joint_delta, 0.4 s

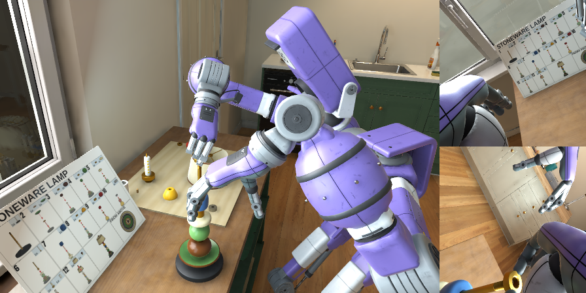R joints 136 35 -74 109 93 -71 -3, 486 3 344, 31 -7 -95, 24 97 1, 11, tips 17 28 107, 17 65 108, 6 44 67, -10 42 60. L joints 111 54 -36 109 83 -102 22, 493 230 362, 0 0 -100, -91 42 0, 96, tips 15 12 123, 21 -106 124, 4 -106 125, -13 -107 122. Torso joints 372. Base. Camera 675 669 722, -31 -84 -44, -94 34 3

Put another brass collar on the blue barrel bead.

R474494507462549493485497t500501499i501496499m500500500r500500500 B500500500
